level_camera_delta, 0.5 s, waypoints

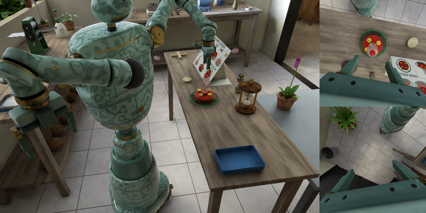R -306 399 421, 0 100 0, 65 0 76, 110. L 258 587 1235, 0 100 0, -6 0 100, 76. Base. Camera 845, -3 58 81, 100 5 0

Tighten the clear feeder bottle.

done
